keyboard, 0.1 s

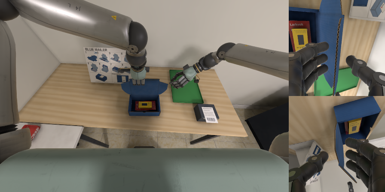R 197 489 442, -70 72 -3, -10 -14 -98, 29, tips 0 -24 145, 23 23 147, 0 23 147, -23 23 147. L -31 421 412, -1 91 41, 1 -41 91, 32, tips 0 25 145, 23 -22 146, 0 -24 147, -23 -22 146. Base. Head 0 56. Camera 697, 0 83 56, 100 0 0

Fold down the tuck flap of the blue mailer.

L> d1 f7 s2
